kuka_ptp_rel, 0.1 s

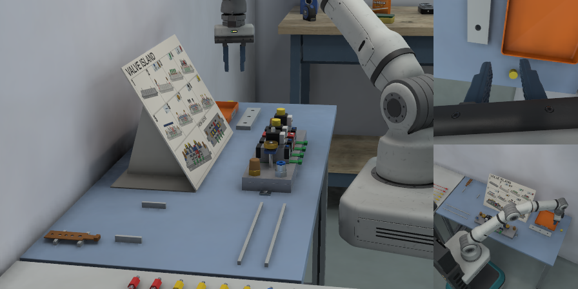R joints 33 47 58 0 76 -149, 632 -373 135, -1 1 -100, 90 43 0, 34. Torso joints 399. Camera -178 1516 566, 40 -86 -31, -91 -41 -2

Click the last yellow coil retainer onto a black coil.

PTP_REL {A1 0.59, A2 4.62, A3 -6.74, A4 0.03, A5 2.00, A6 -1.03}
